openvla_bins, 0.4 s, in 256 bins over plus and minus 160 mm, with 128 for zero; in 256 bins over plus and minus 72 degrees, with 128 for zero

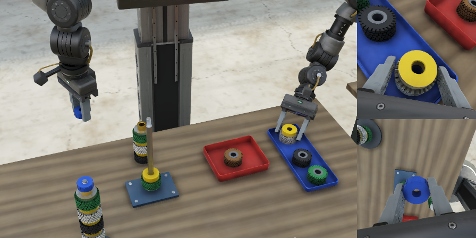R -246 -18 1276, -1 76 65, -65 -49 58, 35. L 361 47 1655, -40 91 -11, -86 -34 39, 64. Camera 1890, 1 -76 -64

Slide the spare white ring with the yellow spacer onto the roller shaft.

128 128 128 128 128 128 59 128 126 126 128 128 128 106
